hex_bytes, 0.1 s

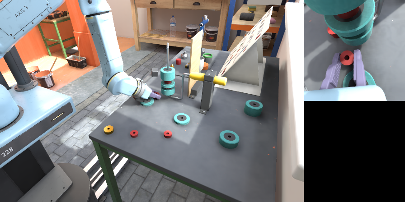R -1 434 646, 73 60 34, 42 0 -91, 25. Camera 452, -3 58 81, 100 5 0

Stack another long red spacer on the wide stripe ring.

8057F37C4800800800FFF
